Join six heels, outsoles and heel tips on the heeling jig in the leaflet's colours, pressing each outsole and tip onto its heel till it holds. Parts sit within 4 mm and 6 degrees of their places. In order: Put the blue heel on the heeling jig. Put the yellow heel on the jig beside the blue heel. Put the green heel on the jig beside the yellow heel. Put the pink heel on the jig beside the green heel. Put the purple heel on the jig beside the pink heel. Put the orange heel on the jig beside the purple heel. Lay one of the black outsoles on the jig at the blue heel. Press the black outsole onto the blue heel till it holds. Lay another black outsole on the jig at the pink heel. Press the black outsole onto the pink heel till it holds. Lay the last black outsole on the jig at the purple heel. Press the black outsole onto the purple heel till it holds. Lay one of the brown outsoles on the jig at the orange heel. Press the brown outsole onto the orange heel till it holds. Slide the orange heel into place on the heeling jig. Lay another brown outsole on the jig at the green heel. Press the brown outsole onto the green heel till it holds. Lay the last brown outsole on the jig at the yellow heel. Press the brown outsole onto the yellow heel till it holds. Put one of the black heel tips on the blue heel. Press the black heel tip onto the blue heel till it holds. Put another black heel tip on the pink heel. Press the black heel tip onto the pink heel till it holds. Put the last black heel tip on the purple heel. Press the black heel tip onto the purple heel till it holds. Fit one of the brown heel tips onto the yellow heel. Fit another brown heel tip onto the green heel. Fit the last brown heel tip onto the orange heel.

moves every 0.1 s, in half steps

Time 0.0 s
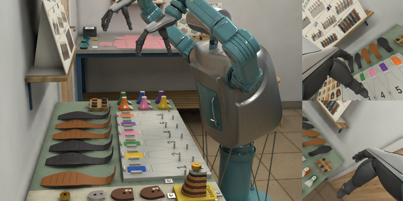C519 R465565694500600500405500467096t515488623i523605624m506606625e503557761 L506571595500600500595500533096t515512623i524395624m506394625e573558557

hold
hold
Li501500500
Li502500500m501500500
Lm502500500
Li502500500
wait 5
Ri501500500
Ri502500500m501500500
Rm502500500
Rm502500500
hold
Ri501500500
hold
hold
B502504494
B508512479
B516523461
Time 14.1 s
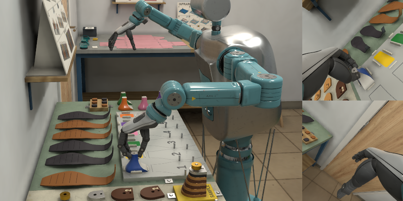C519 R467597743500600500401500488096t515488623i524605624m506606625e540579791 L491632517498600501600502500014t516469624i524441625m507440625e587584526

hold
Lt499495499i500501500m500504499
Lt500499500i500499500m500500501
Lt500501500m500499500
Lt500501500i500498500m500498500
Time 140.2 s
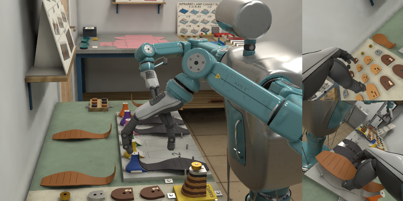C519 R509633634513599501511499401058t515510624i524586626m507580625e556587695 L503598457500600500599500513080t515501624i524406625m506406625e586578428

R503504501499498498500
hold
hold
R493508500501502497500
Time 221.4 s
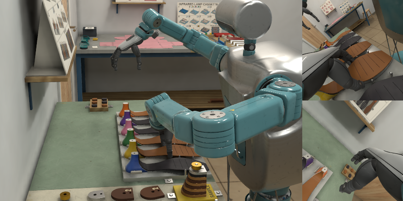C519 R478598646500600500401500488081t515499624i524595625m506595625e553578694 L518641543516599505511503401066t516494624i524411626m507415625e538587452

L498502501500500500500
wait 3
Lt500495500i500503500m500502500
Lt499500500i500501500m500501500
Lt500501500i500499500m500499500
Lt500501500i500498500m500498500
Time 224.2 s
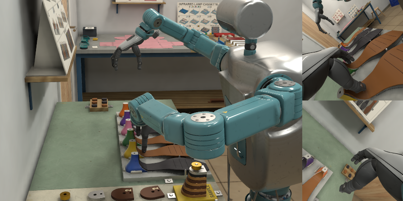C519 R479598646500600500401500487081t515499624i524595625m506595625e553578694 L496638553497598519513519403078t517500624i524407626m507407625e533591458

Lt497500501
hold
hold
L501514497
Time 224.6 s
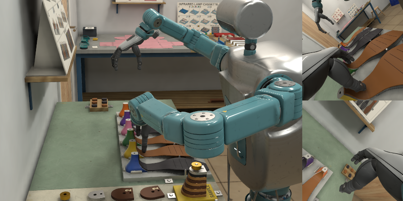C519 R479598647500600500401500488081t515499624i524595625m506595625e553578694 L496638553497598518513518403077t516499625i524407626m507407625e533590458

L502502496t496500500
L507484496503502498500e506492490
L517470493501502497500e507478489
L542476485493500492500t500501500
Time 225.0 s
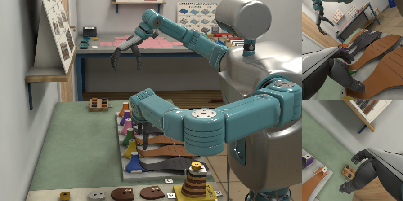C519 R478598646500600500401500488081t515499624i524595625m506595625e553578694 L499634551499598518513518402077t513499625i524407626m507407625e534588457

L567494475485500486500t502501500
L579506468483500482500
L575510470483500482500
L557522478486500487500
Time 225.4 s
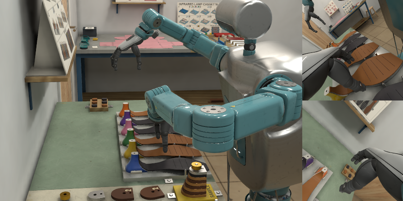C519 R478598646500600500401500487081t515499624i524595625m506595625e553578694 L515636545510599505514504401078t515500625i524407626m507407625e538584452

L534532487491502492500e502498496
L516532495
L503524498499500498500
L500514500
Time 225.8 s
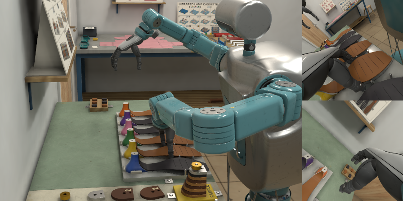C519 R478598646500600500401500488081t515499624i524595625m506595625e553578694 L518642544513599503514501401078t515500625i524407626m507407625e538585452

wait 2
L500500500
Li500502500m500503500
Lt500498500i500504500m500505500
hold
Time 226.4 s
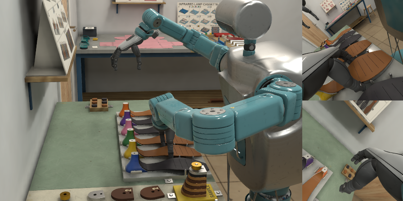C519 R478598646500600500401500488081t515499624i524595625m506595625e553578694 L518642544513599503514501401074t515499625i524410626m507410625e538585452

Li500504500m500505500
Lt500498500i500504500m500505500
Li500499500m500505500
Lt500503500m500505500
Lm500501500
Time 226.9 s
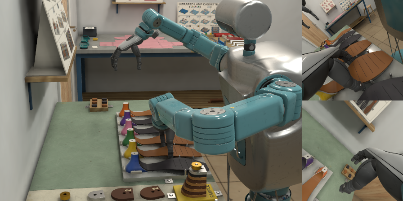C519 R478598646500600500401500488081t515499624i524595625m506595625e553578694 L518642544513599503514501401073t515501625i524410626m507416626e538585452

Lt500498500i500502500m500501500
Lt501493500i500504500m500503499
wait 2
Lt500495500i500504500m500504500
L500494500
L500488500
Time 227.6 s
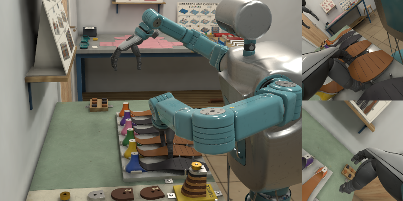C519 R478598646500600500401500488081t515499624i524595625m506595625e553578694 L518641544513599503514501401068t515498625i524413625m507416625e538585452

L500486500
L500488500
hold
L500496500
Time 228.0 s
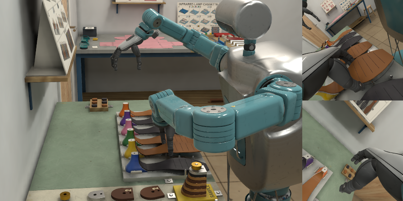C519 R478598646500600500401500488081t515499624i524595625m506595625e553578694 L518639544513599503514501401068t514498624i524413625m507417626e538584452

hold
hold
L498506501
L498512501
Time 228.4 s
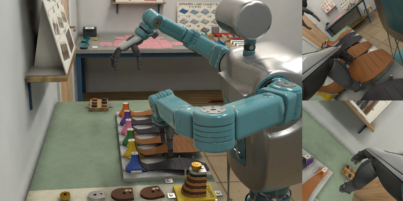C519 R478598646500600500401500488081t515499624i524595625m506595625e553578694 L518640544513599503514501401068t515498624i524413625m507417626e538584452

L498514501
L498512501
hold
L500502500
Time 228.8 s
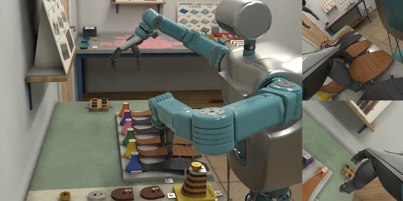C519 R478598646500600500401500488081t515499624i524595625m506595625e553578694 L518642544513599503514501401068t515498624i524413625m507417626e538585452

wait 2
Rm500499500
Rt501498500i498503500m499486497
Rt501494500i495507500m498461481
Rt500491499i493509499m499454463
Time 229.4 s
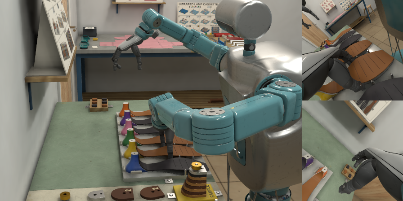C519 R478598646500600500401500488074t515495624i520600625m504568616e553578694 L518642544513599503514501401068t515498624i524413625m507417626e538585452

Rt500491499i494507499m501467457
Ri496504499m502485471 Lt501494501
Rm501496487
Rm500498493
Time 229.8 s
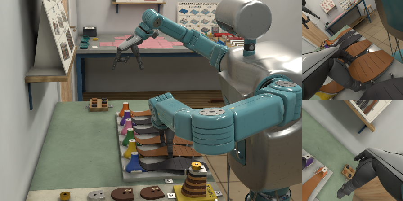C519 R478598646500600500401500488072t515488623i515605624m506544579e553578694 L518642544513599503514501401068t515498625i524413625m507417626e538585452

hold
hold
hold
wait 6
R478514506500492500500t500509502i500491502 Lt500497500i499502500m500502499
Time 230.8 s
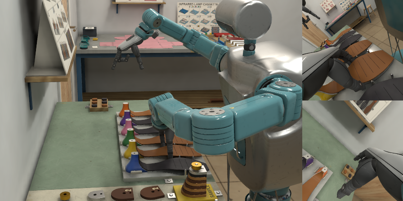C519 R478598646500600500401500488072t515488623i515606624m506543575e553578694 L518642544513599503514501401068t515498625i524413625m507417626e538585452

R453530511500484500500t500514502i500485502 Lt500499500i500501500m500501500
R431548517500476500500t500515500i500484498 Lt500501500i500499500m500499500
R417556520500470500500t500511496i500488493 Lt500501500i500498500m500498500
R411562522500468500500t500509491i500489486e453504479 Lt500502500i500497500m500497500
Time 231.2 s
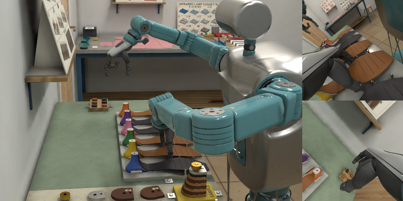C519 R465607650501600499404501471046t515504624i515587623m506543575e547580692 L518642544513599503514501401071t515500625i524412625m507416626e538585452

R409562523501468502500t501511484i501489485 L500498500t500502500i500497500m500497500
R413560521501468502500t501509486i501490489 L500480500t500503500i500496500m500496500
R421564518501472502500t501511490i501490495 L500460500t500502500i500496500m500492500
R439568515499480503500t501511496i501492499 L499442498t500499500
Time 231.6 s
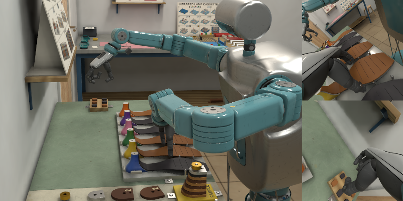C519 R447620654501600500413501450027t517516608i516574608m506543575e535582684 L518638544513599503514501401078t515503625i524408626m507411626e538584452

R462570510499486503500t500503498i500500499m500500499 L498430497500498500500e507460496
R482566506t499500499i500498500 L496422481498490501500
R494560501t500501500 L493422460498480501500
R500552500 L488438428498464501500
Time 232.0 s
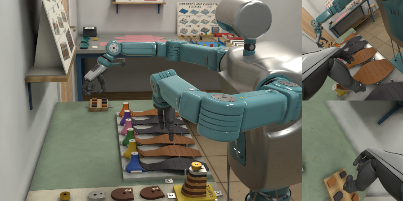C519 R441634655500600499416500445021t516521606i517570608m506543574e530587681 L517622540512599503521500402079t515501625i524406625m507406625e542575448

R500538500t500503500 L483456403497450502500
R502520499t500501499i500498499 L481466388495442503500
Rt500503499i501496499m500500498 L479468385495440503500e595492449
Rt500500499i500499500m500500501 L479470385494440501500e590494459
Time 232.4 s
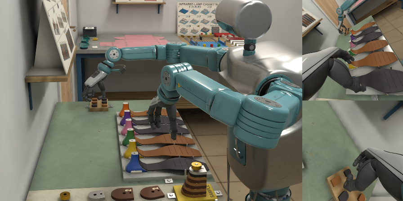C519 R441640655500600500416500445017t517524606i517568607m506543573e531589681 L513613517508600504558499419080t515501625i524406625m507406625e562573436

Rt500502500i500498500m500500499 L479470385494440501500
Ri499502501m500500501 L479470385495440503500
L479470385495440503500
L479470385493440504500
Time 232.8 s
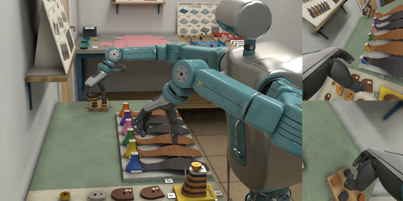C519 R442639655500600500416500445015t517526606i517568608m506543573e531589681 L508607493505600504588498452080t515501625i524406625m507406625e578575430

L479470385492440502500
L478470383494440501500
L479470388495442503500
L481474404495450503500
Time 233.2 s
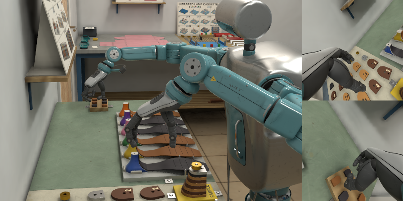C519 R441639655500600500416500445015t517526606i517569608m506543574e531589681 L504601468501600503600499494080t515501625i524406625m507406625e586577429

L485480426494460501500
L489490458496478500500
hold
hold
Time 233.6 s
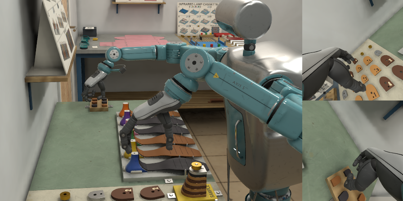C519 R441639655500600500416500445015t517526606i517569608m506543574e531589681 L502598458500600501599499513080t515501625i524406625m507406625e586577429

L500500500498500501500
L500500500
R500502500
R500508500
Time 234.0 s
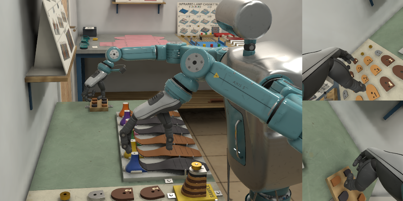C519 R441640655500600500416500445015t517526606i517569608m506543574e531589681 L502598458500600500599500513080t515501625i524406625m507406625e586577429

R500516500502502499500
R500524500502504499500
R500530500500504500500
R500526500
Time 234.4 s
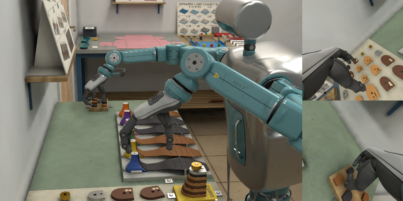C519 R441644655500600500415501447015t517526606i517569608m506543574e531591681 L502598458500600500599500513080t515501625i524406625m507406625e586577429

R500516500
hold
R500504500
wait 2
Rt501502500i500498500
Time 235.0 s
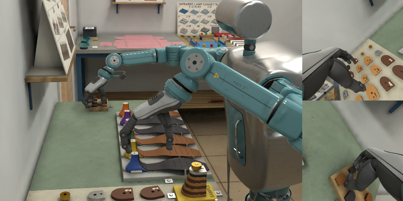C519 R441646655500600500415500447015t517526606i517568607m506543574e531592681 L502598458500600500599500513080t515501625i524406625m507406625e586577429

Rt501504500i501495500
hold
Rt500504500i500495500
Rt500499500i500499500
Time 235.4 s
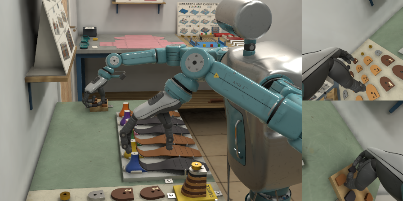C519 R441646655500600500415500447011t517528606i518565607m506543574e531592681 L502598458500600500599500513080t515501625i524406625m507406625e586577429

Rt500502499i500498499m500500498
R500502500m500500497
R500494500t500504499i500497499
R500484500m500500497
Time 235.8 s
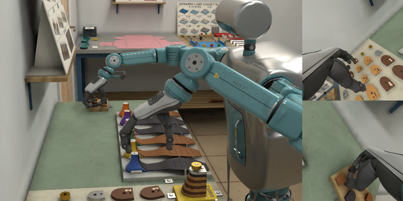C519 R441646655500600500415500447011t517528606i518565607m506543571e531591681 L502598458500600500599500513080t515501625i524406625m507406625e586577429

R500464500m500500497e499480503
R500446500i501496499m501500497
R501430497m501500497
R505424488
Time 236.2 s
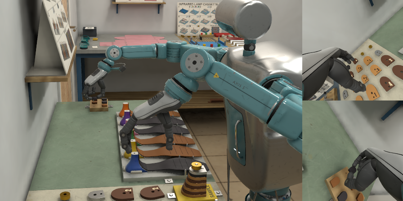C519 R441636655500600500415500447010t517528607i518565607m507543568e531587682 L502598458500600500599500513080t515501625i524406625m507406625e586577429

R514432457m500501497
R526450425
R536472398e504482502
R540490386
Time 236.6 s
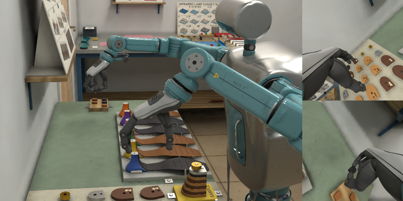C519 R446624641500600500415500447011t517528607i518565608m507544565e532583682 L502598458500600500599500513080t515501625i524406625m507406625e586577429

R543500380
R543502380
R543500380
R543500380e464490466
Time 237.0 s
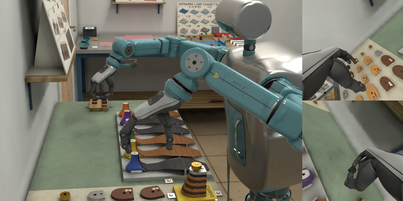C519 R456624615500600501415500447011t517528607i518565608m507544565e528582679 L502598458500600500599500513080t515501625i524406625m507406625e586577429

R543500380e459486457
R543500380e453490447
R543500380e450492439
R542500381e450490430
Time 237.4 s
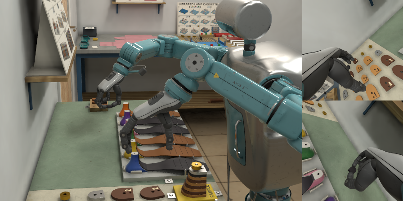C519 R465625590500600500415500447011t517528607i518565608m507544565e518580668 L502598458500600500599500513080t515501625i524406625m507406625e586577429

R542498381e452490421
R543500380e454490413
R543502380e458492404
R543502380e463492397
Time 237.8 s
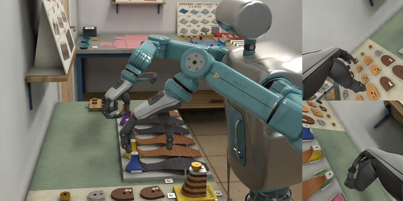C519 R474624564500600500415500447011t517528607i518565608m507544565e508577649 L502598458500600500599500513080t515501625i524406625m507406625e586577429

R543500380e471494390
R543500380e480494389
R543498380t501504498i500497499e489492386
R542500381
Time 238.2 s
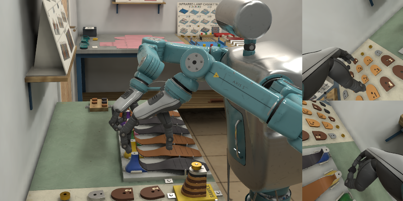C519 R484624538501600500415501447011t517528607i518565608m507544565e504576625 L502598458500600500599500513080t515501625i524406625m507406625e586577429

R541504384
R538510395
R525520435498498501500
R510526473
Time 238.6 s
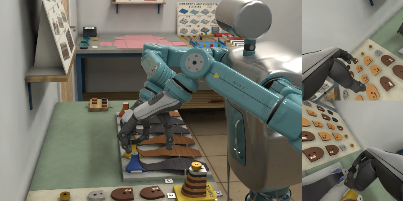C519 R491627517501600501415501447010t518529606i518565608m507544565e506577604 L502598458500600500599500513080t515501625i524406625m507406625e586577429

R501520497
hold
R500500500
hold
R500500500500502500500
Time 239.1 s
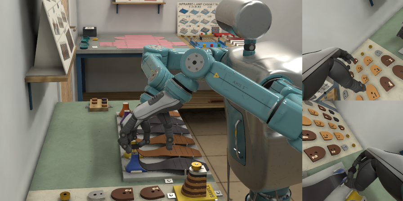C519 R492629517500600500415500447010t518529606i518565608m507544565e506579604 L502598458500600500599500513080t515501625i524406625m507406625e586577429

R500502500500512500500e503492494
R502506499500518500500
R502508499500516500500
R502510499500510500500
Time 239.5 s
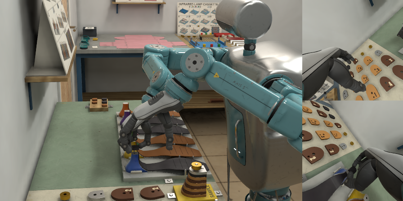C519 R492630517500600500411500455010t518529606i518565608m507544565e507578602 L502598458500600500599500513080t515501625i524406625m507406625e586577429

R500510500501506502500
hold
R498504501500500500500
hold
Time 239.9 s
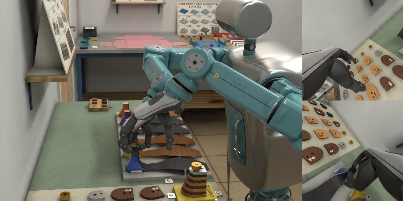C519 R492631517500600500410500457010t518529606i518565608m507544565e507579601 L502598458500600500599500513080t515501625i524406625m507406625e586577429

hold
R500502500
Rt500502499
Rt500501500i500499500
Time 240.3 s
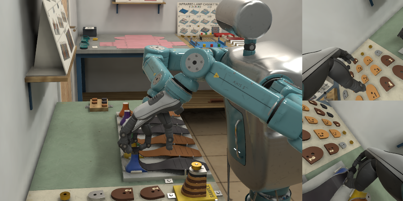C519 R492631517500600500410500457010t518529606i518565608m507544565e507579601 L502598458500600500599500513080t515501625i524406625m507406625e586577429

Rt500499500i500501500
Rt500498500i500502500
Rt500497500i500502500
Ri500503500
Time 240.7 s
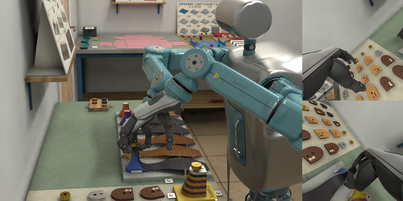C519 R492632517500600500410500457013t518527606i518566608m507544565e507579601 L502598458500600500599500513080t515501625i524406625m507406625e586577429

Rm500500502
Rt499499500m500499505
R500500500500504500500m500500506
R500498500500520500500m500500506
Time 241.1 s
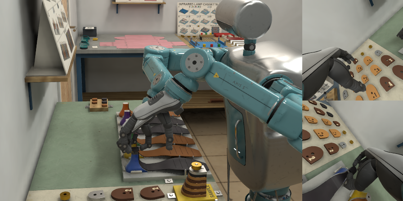C519 R492632517500600500409500458015t517526606i518568608m507543569e507579601 L502598458500600500599500513080t515501625i524406625m507406625e586577429

R501496502500538500500m500500505
R501496502500546500500
R499498503500544500500
R499498503500528500500
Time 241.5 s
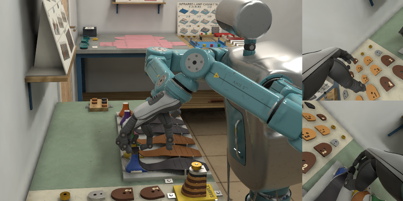C519 R492631517500600500401500487015t517525606i518569608m507543574e509579594 L502598458500600500599500513080t515501625i524406625m507406625e586577429

hold
R500500500501502502500
hold
hold
